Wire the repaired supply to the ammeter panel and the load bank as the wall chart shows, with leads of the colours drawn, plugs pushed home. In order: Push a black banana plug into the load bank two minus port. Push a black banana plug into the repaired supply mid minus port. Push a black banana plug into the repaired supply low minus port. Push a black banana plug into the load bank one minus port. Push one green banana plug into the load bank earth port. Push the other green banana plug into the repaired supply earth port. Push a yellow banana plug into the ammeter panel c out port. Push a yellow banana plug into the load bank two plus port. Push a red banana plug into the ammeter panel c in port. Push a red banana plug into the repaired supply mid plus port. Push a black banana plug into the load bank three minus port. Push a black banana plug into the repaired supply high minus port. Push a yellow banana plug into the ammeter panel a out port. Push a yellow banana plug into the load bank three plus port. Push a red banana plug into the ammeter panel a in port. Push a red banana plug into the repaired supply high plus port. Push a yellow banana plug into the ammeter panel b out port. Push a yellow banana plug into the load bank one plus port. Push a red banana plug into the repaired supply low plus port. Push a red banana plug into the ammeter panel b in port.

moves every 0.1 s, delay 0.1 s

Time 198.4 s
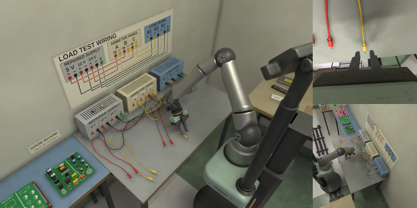C542 R544761465535586464572500569026e583642485

R503515497
R502509498
hold
hold
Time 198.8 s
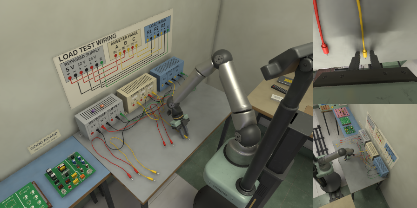C542 R545766464535587464572500569026e581644486

R500500500
hold
R500500500500500500474
hold
hold
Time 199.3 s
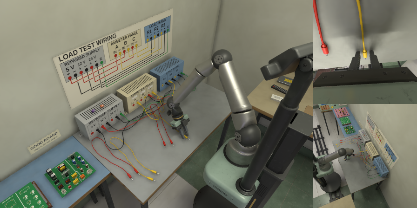C542 R545766464535587464572500569011e581644486

hold
hold
R500495501
R501488503500502500500
R502480509500507500500e513486491
